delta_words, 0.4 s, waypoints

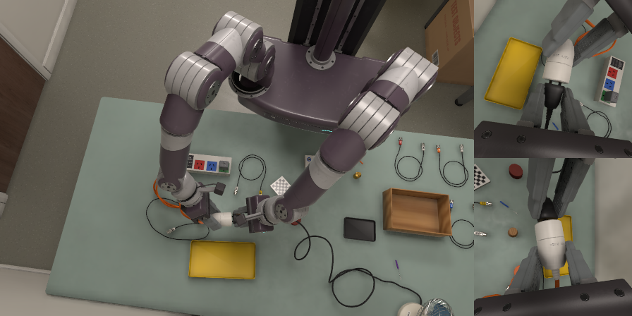R -63 955 126, 44 82 -37, 10 -45 -89, 39. L 9 956 129, -54 84 0, -10 -6 99, 27. Base. Camera 1175, 0 95 31, 100 0 0

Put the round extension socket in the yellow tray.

R right 6 down 1 away 1 tipright 1 close 37 L left 16 up 2 near 1 tipleft 1 close 9 B500500500
